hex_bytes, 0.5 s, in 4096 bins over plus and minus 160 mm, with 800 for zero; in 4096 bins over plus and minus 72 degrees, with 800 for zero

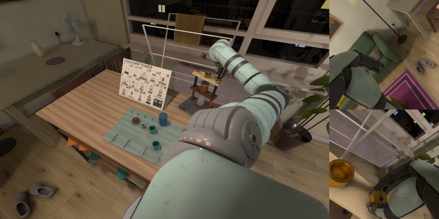R 306 416 653, -1 100 0, 79 1 61, 20, tips 13 20 104, 21 51 105, 5 55 106. L -562 171 -152, 0 100 0, 89 0 -45, 81, tips 13 10 103, 18 -89 104, 3 -90 105. Base. Head -63 46. Camera 698, 0 72 69, 100 0 0

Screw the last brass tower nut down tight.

7FB8027F87F7801B2BEF08008008008027F37FC8037EF7F98027FB7FF8008008000008008008008008008008008008007FF8007FF800800
